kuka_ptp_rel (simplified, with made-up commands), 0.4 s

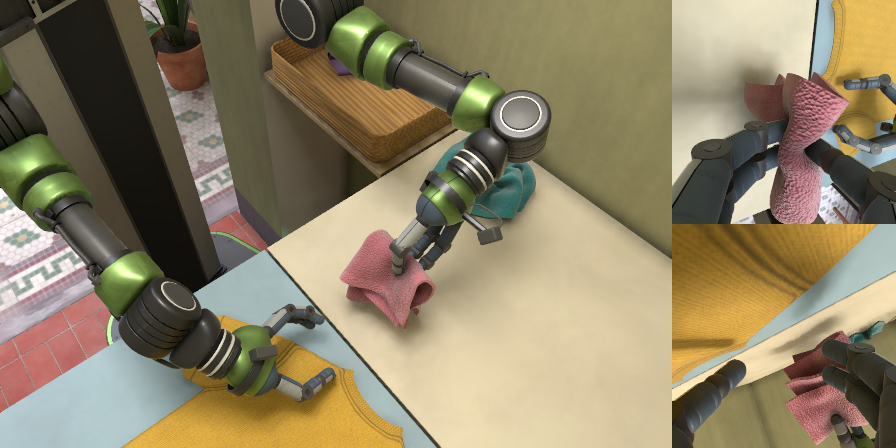R joints 11 -16 93 37 -32 -146, 478 -148 45, 41 74 -53, -73 61 29, 60, tips 0 -39 146, 12 38 147, -12 38 147. L joints -7 22 67 66 -102 83, 539 2 126, -15 -42 -90, -32 -84 44, 9, tips 0 23 145, 12 -3 145, -12 -3 146. Torso joints 746. Base. Camera 683 -412 776, -33 51 -79, 84 54 0

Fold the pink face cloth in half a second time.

R: PTP_REL {A1 0.02, A2 -0.01, A3 0.01, A4 0.04, A5 -0.01, A6 -0.05}
R: GRIP(60.7)
L: PTP_REL {A1 4.93, A2 3.53, A3 -10.49, A4 -2.55, A5 -1.34, A6 -8.67}
L: GRIP(0.6)
